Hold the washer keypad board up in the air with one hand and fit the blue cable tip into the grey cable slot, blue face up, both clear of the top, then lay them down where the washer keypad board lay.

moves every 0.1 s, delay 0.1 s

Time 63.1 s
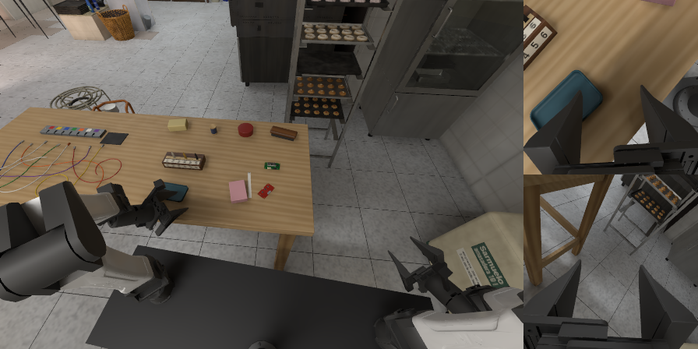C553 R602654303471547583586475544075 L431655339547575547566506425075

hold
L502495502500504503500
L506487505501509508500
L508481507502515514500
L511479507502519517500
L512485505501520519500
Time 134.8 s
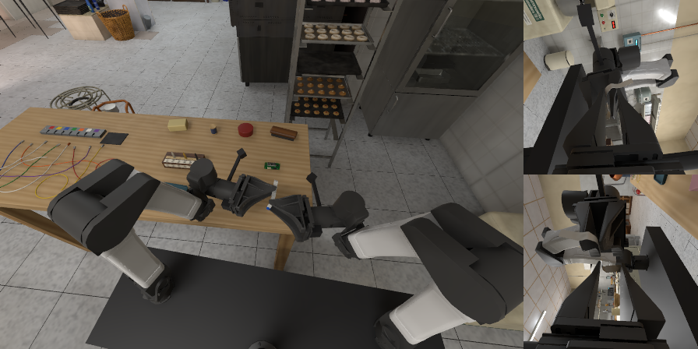C553 R505627323400500498500598482027 L510619328594499467498400498017

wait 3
R503500498 L498500503500497500500
R507501498 L495500504500494500500
R512501497 L493500506500492500500
R514501496 L491500507500490500500
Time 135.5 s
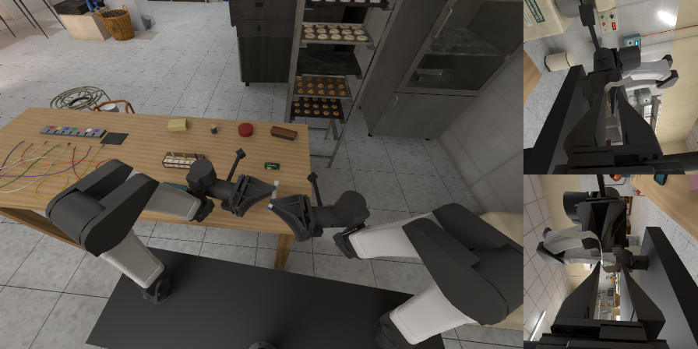C553 R507627324400500498500598482027 L509620328595499470498400498017

R512497495500498500500 L492499507495490501500
R507493496501497500500 L493499506488492502500
R504490497 L494498505480494504500
R502489498502497499500 L494499505475495505500
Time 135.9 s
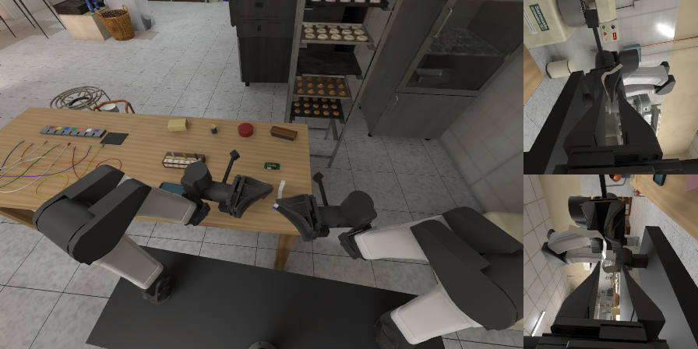C553 R510625323400499498500599483027 L507619329597499477500400504017

R502488499502497499500 L495499503472496505500
R502489499502497499500 L495503502469497506500
R502490499502496499500 L495505501468497507500
R502490499503496499500 L495505501468497507500
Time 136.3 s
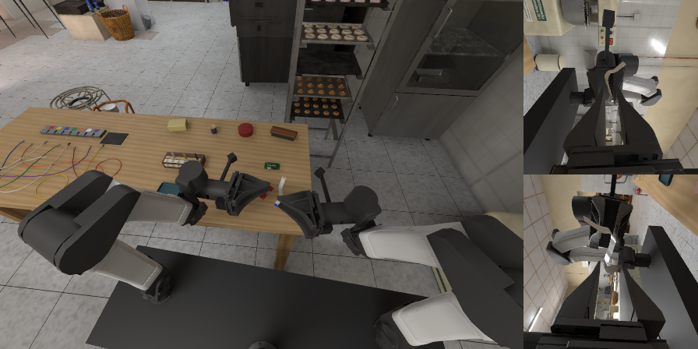C553 R511620324400499496500599487027 L506618330598498480503404526017

R502490499504496499500 L495504500468497507500
R502490499504496499500 L495505500467497507500
R501491499505495499500 L496506500467497506500
R501492499507494499500 L496506499467497506500
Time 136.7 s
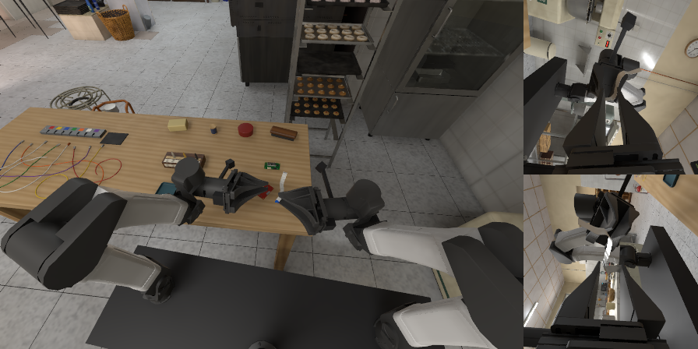C553 R511616324400500493500600492027 L504618330598498482507414550017

R500494498507494499500 L496506499467497506500
R500497498 L496504498468497506500
R500500497503496499500 L496504498468497506500
R500501497 L497505497468497506500
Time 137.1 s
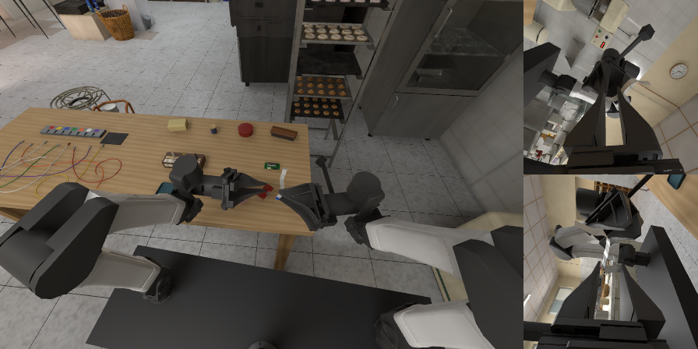C553 R511615324401501489501600498027 L503618329599498485510430571017

L497506497467497507500
L497506496467497507500
L496506496467497507500
L496507495467497507500
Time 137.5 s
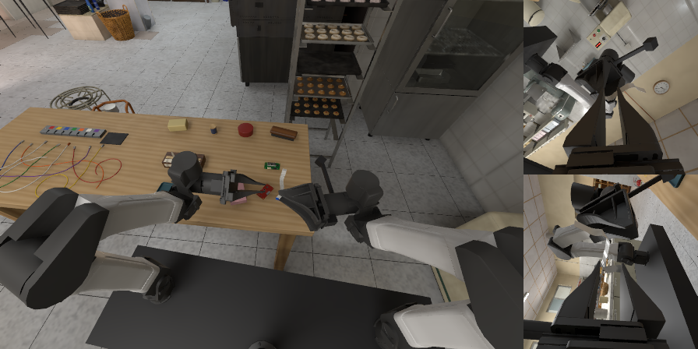C553 R511615324401502489502600498027 L502618328599500487511451587017

L496507494467497506500
L497507493468497506500
L497506493469497506500
L498505494471497506500
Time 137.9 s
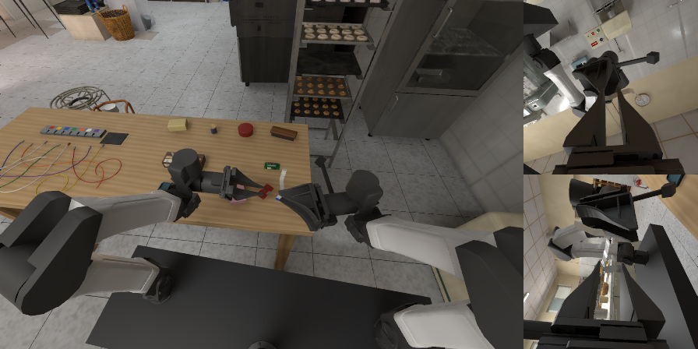C553 R511615324401502489502600498027 L502620326599501488512477597017

L498504496476497505500
L498504497481498504500
hold
hold
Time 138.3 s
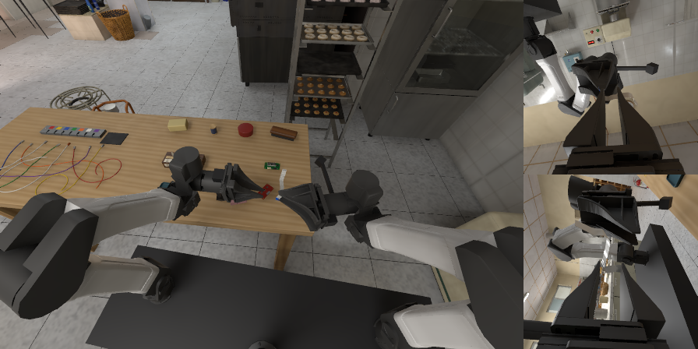C553 R511615324401502489502600498027 L501620325599503489511495599017

L499502500495499501500
hold
L500501500
hold
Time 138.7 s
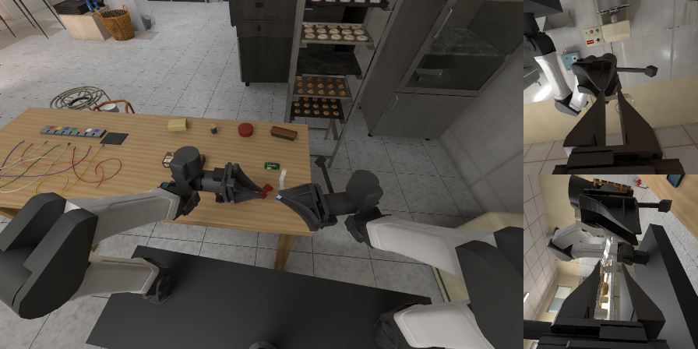C553 R511615324401502489502600498027 L501621325599503489511498599017

hold
hold
hold
hold
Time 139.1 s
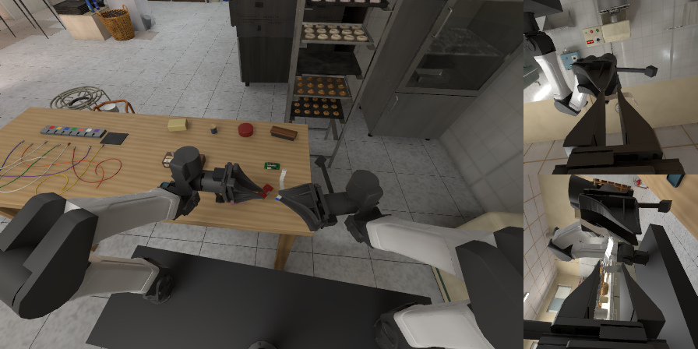C553 R511615324401502489502600498027 L501621325599503489511498599017

hold
hold
hold
hold
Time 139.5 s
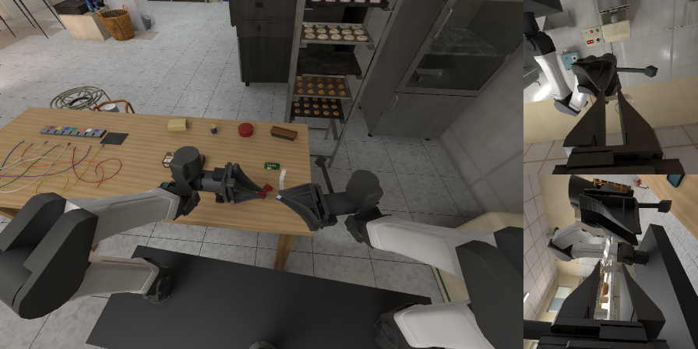C553 R511615324401502489502600498027 L501621325599503489511498599017

hold
hold
hold
hold
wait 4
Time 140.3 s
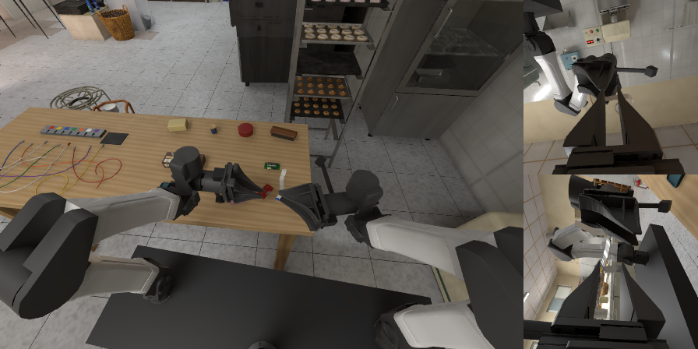C553 R511615324401502489502600498027 L501621325599503489511498599017

hold
hold
hold
hold
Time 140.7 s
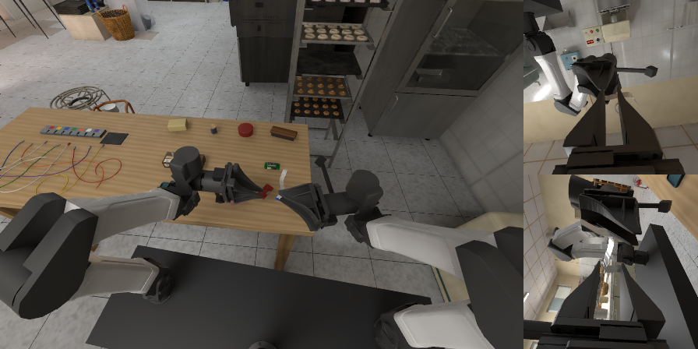C553 R511615324401502489502600498027 L501621325599503489511498599017

hold
hold
hold
hold
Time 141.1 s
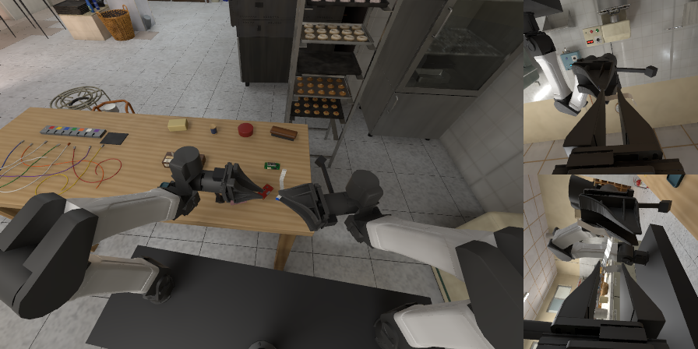C553 R511615324401502489502600498027 L501621325599503489511498599017

hold
hold
hold
hold
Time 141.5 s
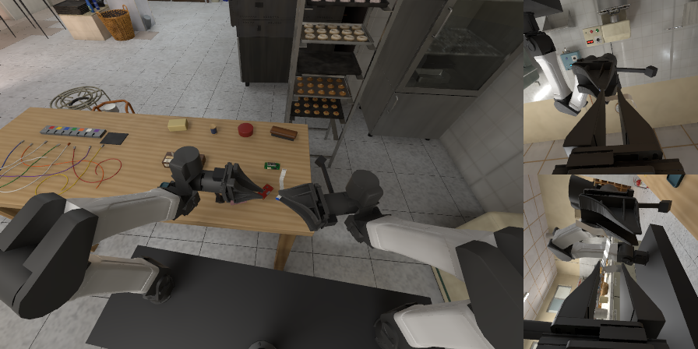C553 R511615324401502489502600498027 L501621325599503489511498599017

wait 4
L504499498498501501497
L508496494498502501500
L512494491498504501500
L514494489498504501500
L514494490498504501500
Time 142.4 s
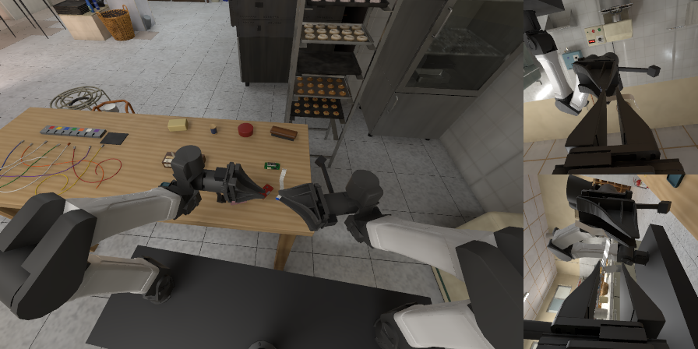C553 R511615324401502489502600498027 L503619323599503486514498599014

L513495491498503501500
L510496494498502501500
L507498496498501501500
hold
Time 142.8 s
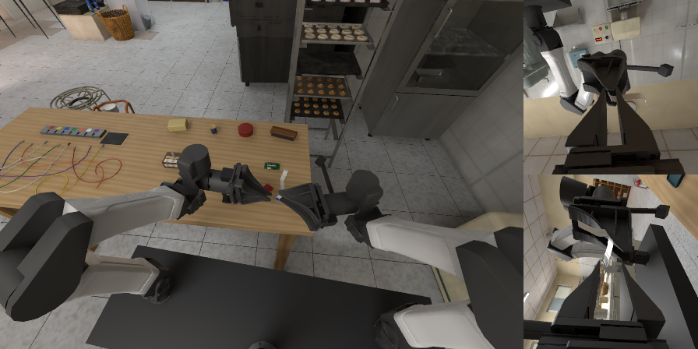C553 R511615324401502489502600498027 L507617320598503481519498598014

L502500500
hold
hold
hold
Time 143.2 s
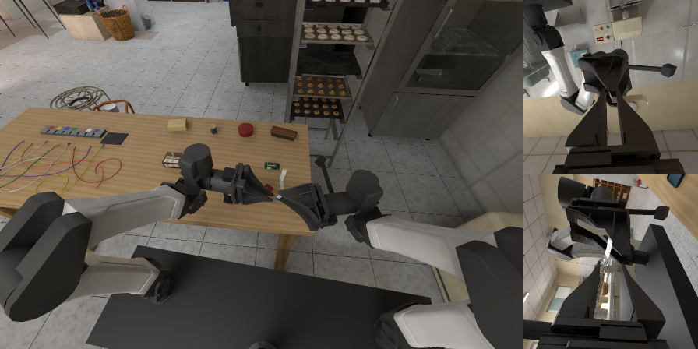C553 R511615324401502489502600498027 L508617320598503481519499598014

hold
hold
L503501499
L505502498
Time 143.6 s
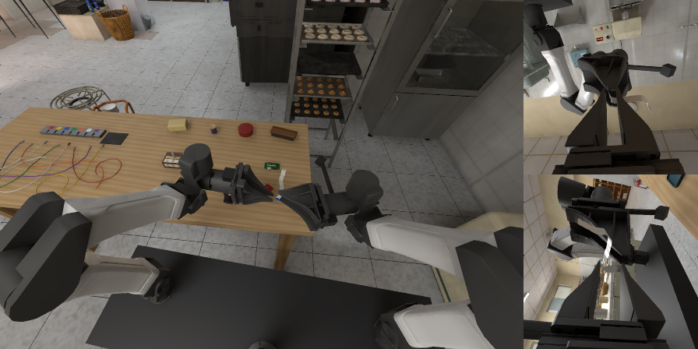C553 R511615324401502489502600498027 L508617320598503481519499598014

L506502497
L506502497
L505501499499499500500
L504501500
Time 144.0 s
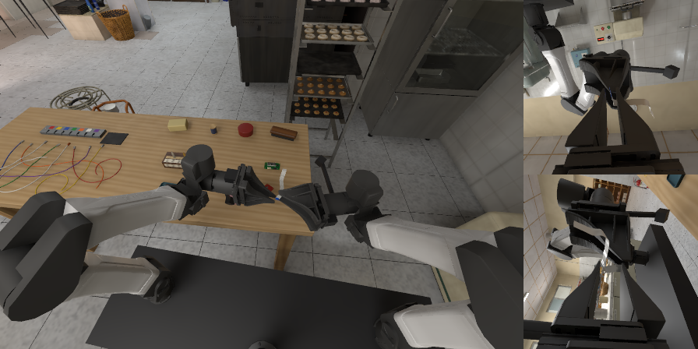C553 R511615324401502489502600498027 L509618318598504480520500598014

hold
hold
hold
hold
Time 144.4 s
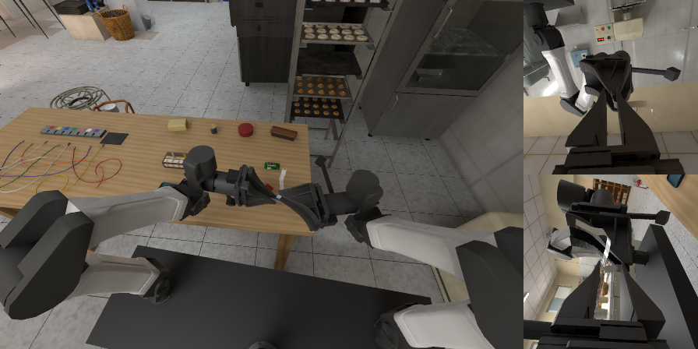C553 R511615324401502489502600498027 L510618318598504481519500598014

hold
hold
hold
hold
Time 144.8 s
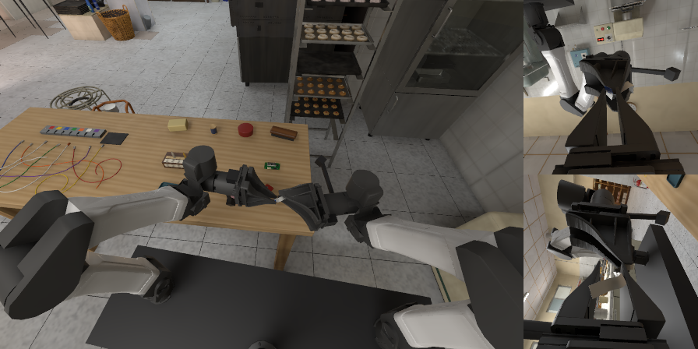C553 R511615324401502489502600498027 L510618318598504481519500598014

hold
hold
hold
hold
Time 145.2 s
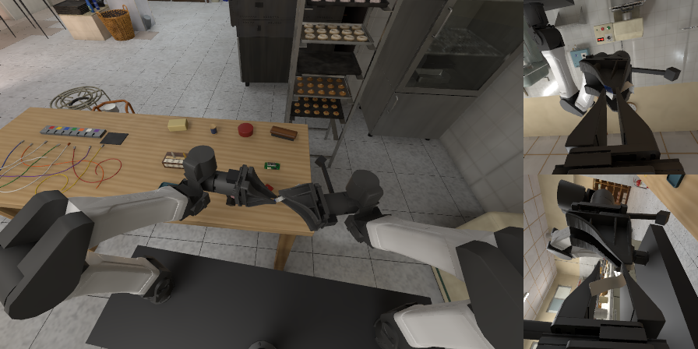C553 R511615324401502489502600498027 L510618318598504481519500598014

hold
hold
hold
hold
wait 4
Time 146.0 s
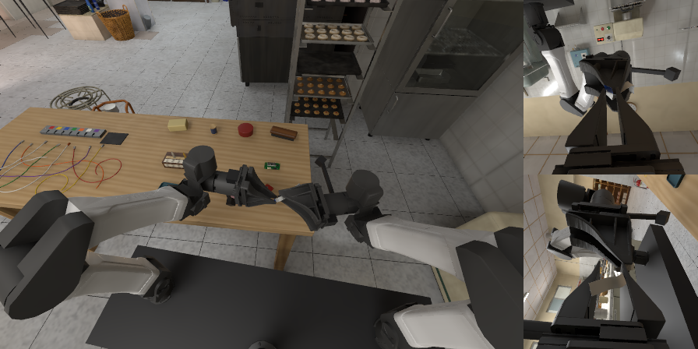C553 R511615324401502489502600498027 L510618318598504481519500598014

hold
hold
hold
hold
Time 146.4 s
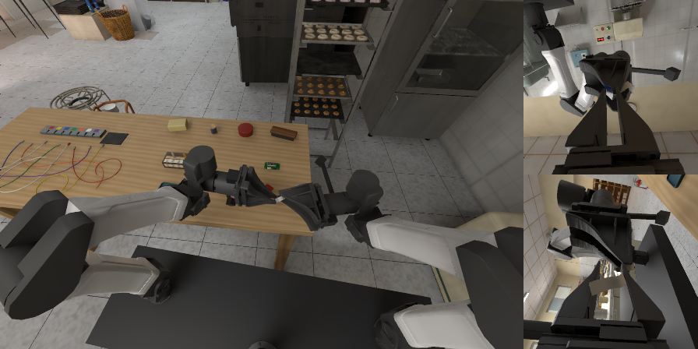C553 R511615324401502489502600498027 L510618318598504481519500598014

hold
hold
hold
hold
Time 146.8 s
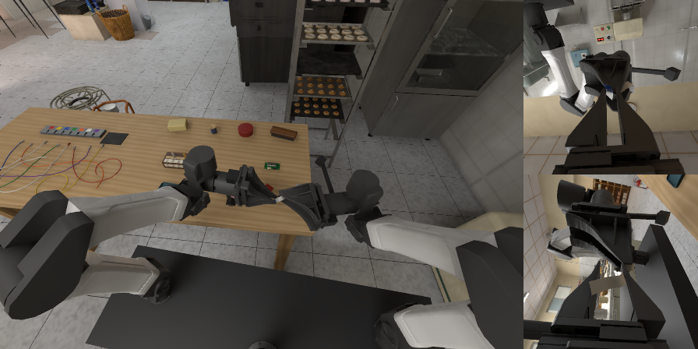C553 R511615324401502489502600498027 L510618318598504481519500598014

hold
hold
hold
hold
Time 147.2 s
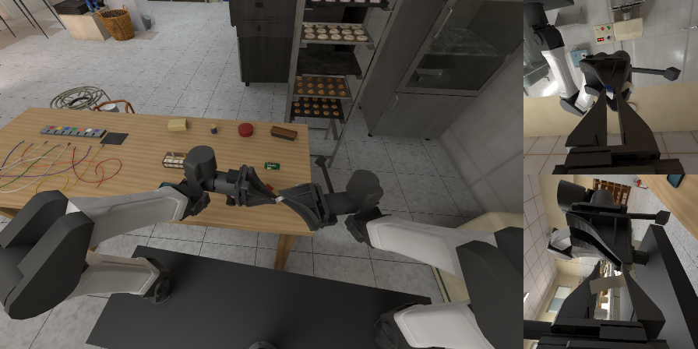C553 R511615324401502489502600498027 L510618318598504481519500598014

hold
hold
hold
hold
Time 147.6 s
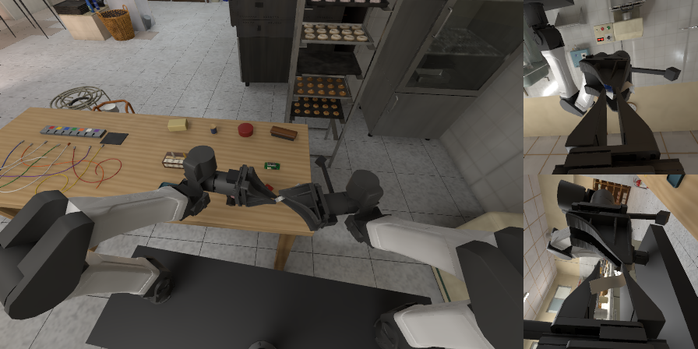C553 R511615324401502489502600498027 L510618318598504481519500598014

hold
hold
hold
hold
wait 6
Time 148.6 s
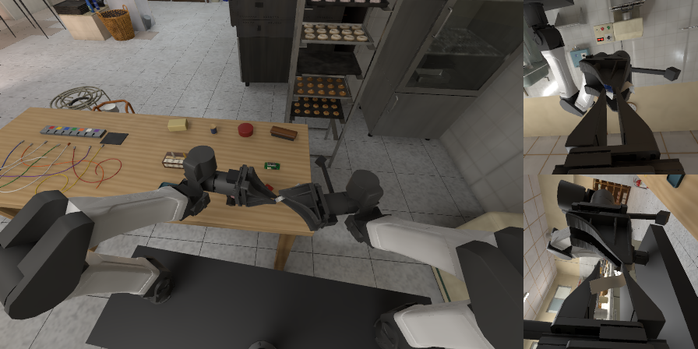C553 R511615324401502489502600498027 L510618318598504481519500598014

hold
hold
hold
hold
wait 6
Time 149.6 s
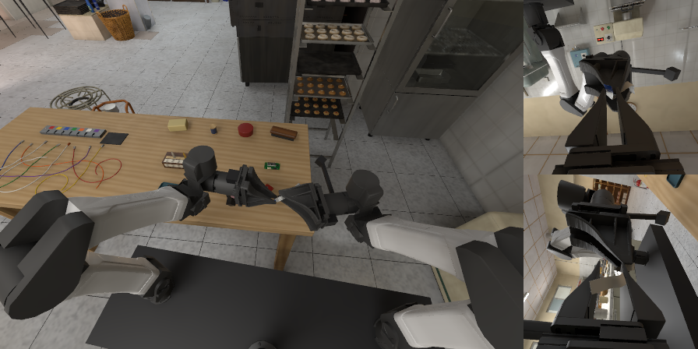C553 R511615324401502489502600498027 L510618318598504481519500598014

hold
hold
hold
hold
hold
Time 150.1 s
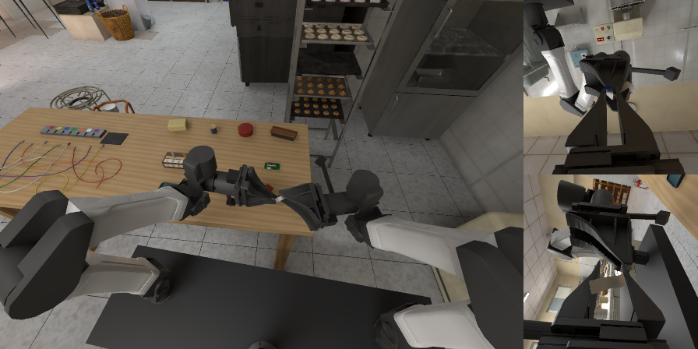C553 R511615324401502489502600498027 L510618318598504481519500598014

hold
R500499499500499500497
hold
R500499498501499500497
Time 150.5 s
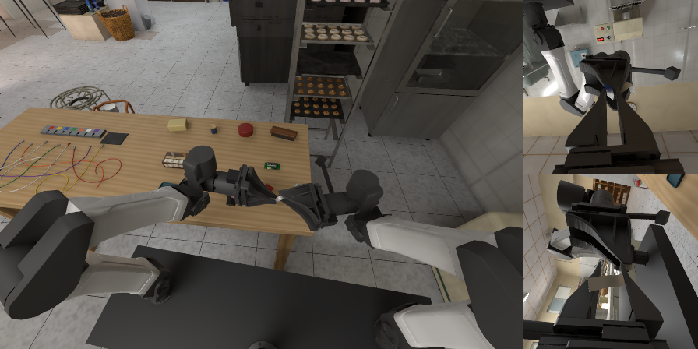C553 R511615324401502489502600498024 L510618318598504481519500598014

hold
R500499498501499500497
hold
R500500499500499500497
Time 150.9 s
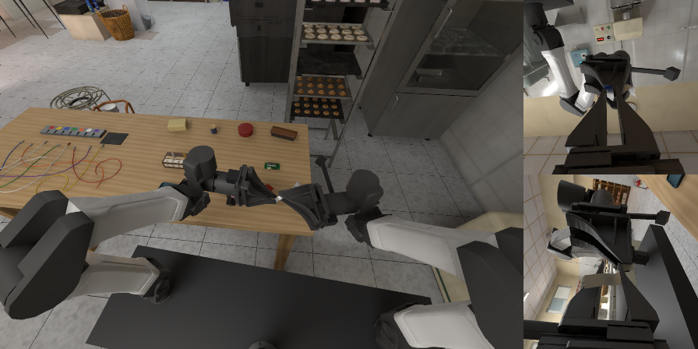C553 R511615324401502489502600498018 L510618318598504481519500598014

hold
R500499499500499500497
hold
R500499498500499500497
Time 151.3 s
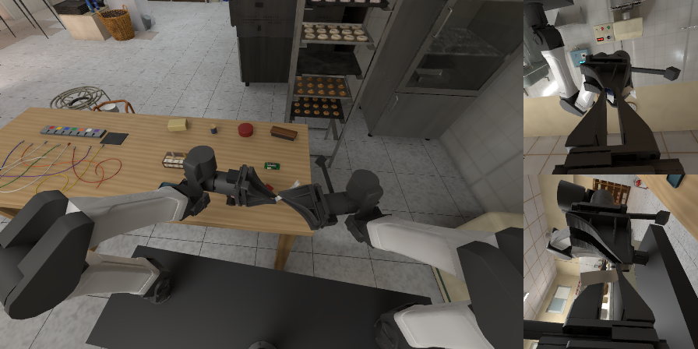C553 R511615324401502489502600498012 L510618318598504481519500598014

hold
R500499498500499500497
hold
hold
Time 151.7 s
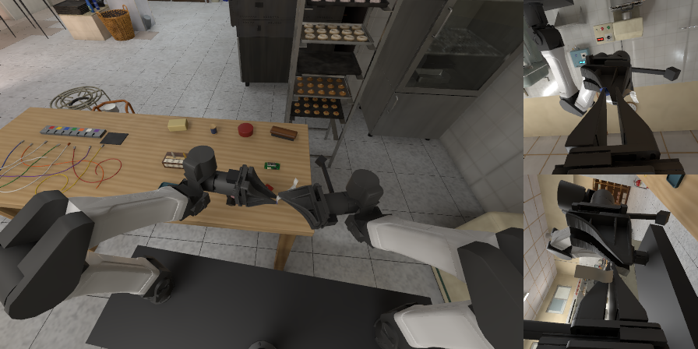C553 R511615324401502489502600498002 L510618318598504481519500598014

hold
hold
hold
hold
hold
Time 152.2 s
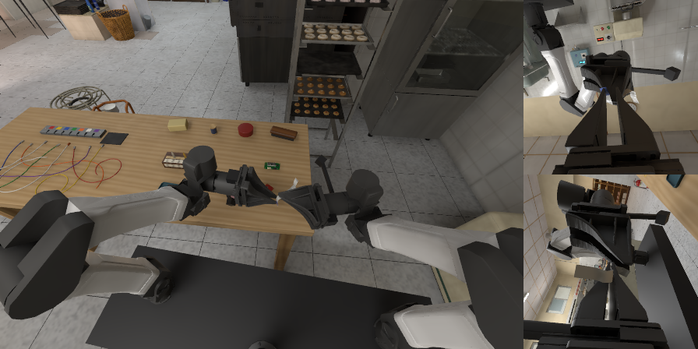C553 R511615324401502489502600498002 L510618318598504481519500598014

hold
hold
hold
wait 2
L497500501
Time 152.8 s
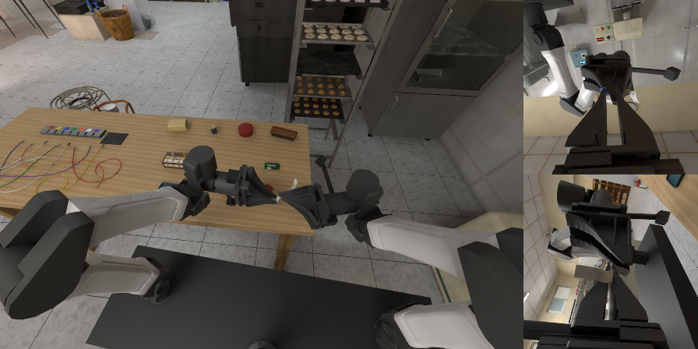C553 R511615324401502489502600498002 L510618318598504481519500598014

L492500502
L485500503
R500500499500500501500 L480500504500499500500
R502501504495505502500 L480502507498495504500
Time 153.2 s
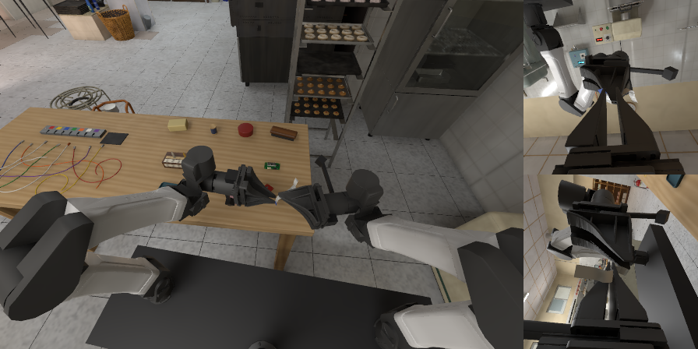C553 R511615324401502489502600498002 L508618320598503483517500599014

R504503508490510505500 L482506511496490508500
R506502514486515507500 L485509516493486512500
R507498517484519509500 L487514520491482515500
R508492519485521510500 L487519522489479517500
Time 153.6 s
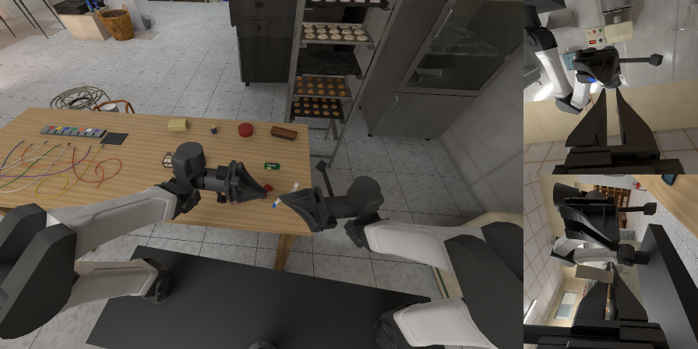C553 R512619325400500496500599486002 L503616323599507491509501600014

R508492520484522511500 L486522522489477518500
R509495520483523511500 L485523522489476519500
R509499520481524511500 L485523522489475519500
R510501520480524511500 L484523522490475519500
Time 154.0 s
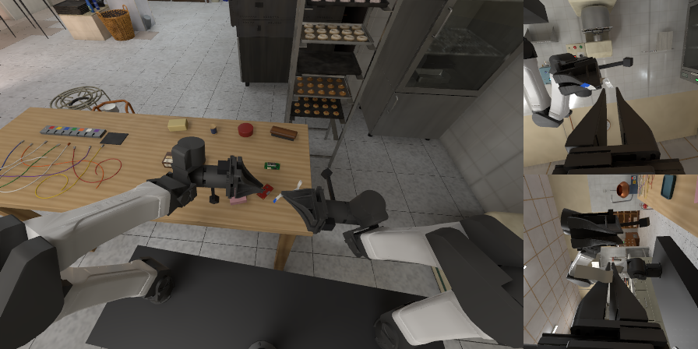C553 R514619329401493514489595472002 L500619329597521508490508599014

R510502520480525511500 L485523522490475519500
R511503520480525511500 L484523521490475518500
R511505519480525511500 L485522521490474518500
R511507518480525511500 L484523519489474518500
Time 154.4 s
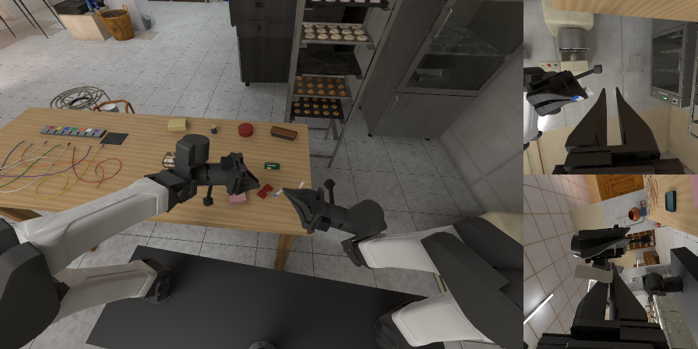C553 R515621332407490534475587459002 L498623335590536526469511594014

R511509518479525511500 L484523519489474518500
R511511517478525511500 L484523518490474518500
R512514516477525510500 L483524517490473518500
R513517516476525510500 L483524515490473518500
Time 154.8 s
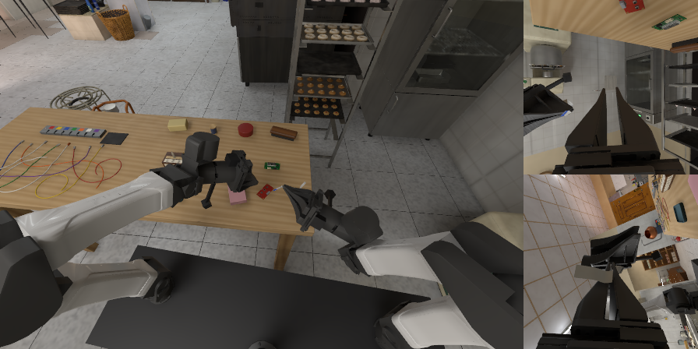C553 R516622336416489553459577451002 L496628340577550540448512585014

R513519515476525510500 L482523514491473518500
R513521514475525509500 L482523513491473518500
R513521512476526509500 L482523512491474518500
R513522511476526509500 L483522510491475517500
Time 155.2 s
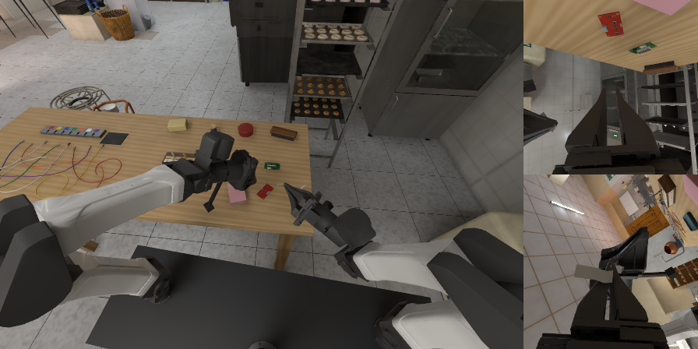C553 R517625338429494570443563447002 L494633344558564550430509571014

R513525510475526509500 L484521508492477515500
R514526509475526509500 L485517505494480513500
R514526507475525509500 L487513503495485510500
R514527506475525509500
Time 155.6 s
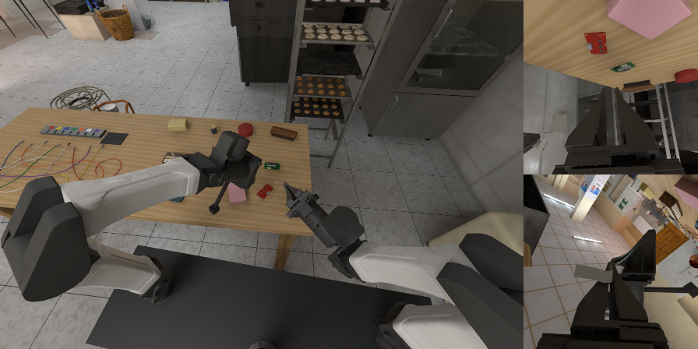C553 R518629341444503583428547450002 L491638347540574555417503556014

R513528504475525509500
R512528503475525509500
R512529501475525508500
R512530500475525508500 L497502499499498501500
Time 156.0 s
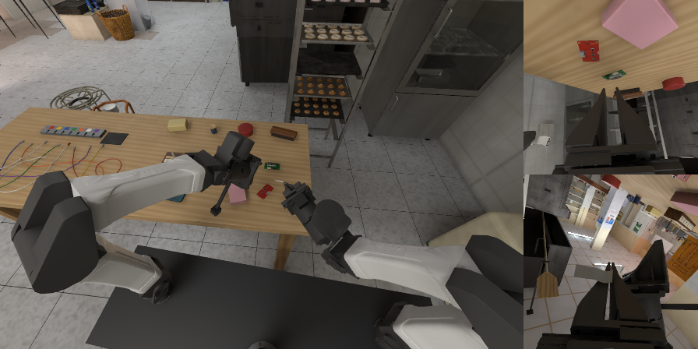C553 R519633343460515590415531457002 L490640347534576556414500551014

R512532498474524508500
R512533496474524507500
R512533495474524508500
R512533494474524507500
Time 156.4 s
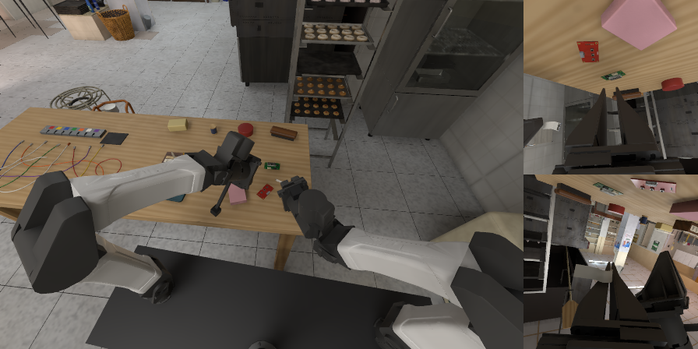C553 R520638344476531592406515470002 L490640347533576556414500551014

R512534493475523507500
R511537491478521506500
R510539490481517505500
R509535491486513503500
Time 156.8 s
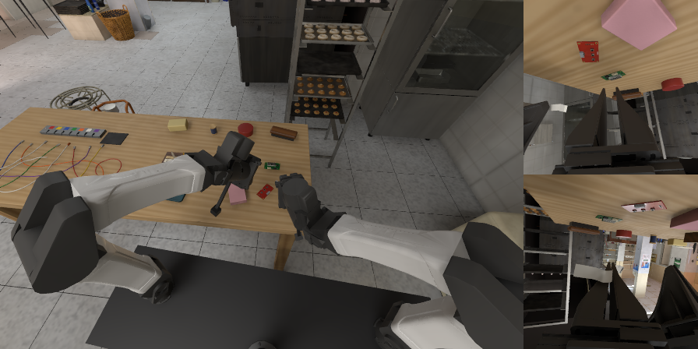C553 R521645344490547588401503486002 L490640347533576556414501551014

R508525493490510502500
R506514496
R504507499
hold
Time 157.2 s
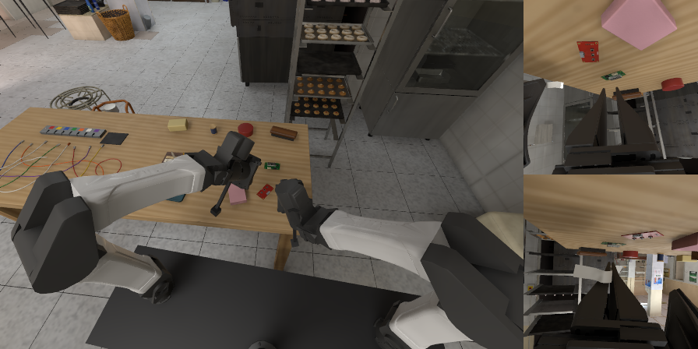C553 R522652342495556583400501494002 L490640347533576556414501551014

hold
hold
R503508499499502500500
R503516499498502500500
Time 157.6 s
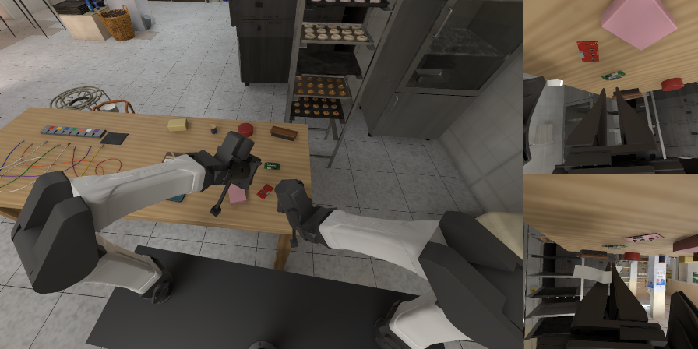C553 R523653342496556583400500495002 L490640347533576556414501551014

R503523498497501500500
R503525499497501500500
R500522500
R498519501499500502500
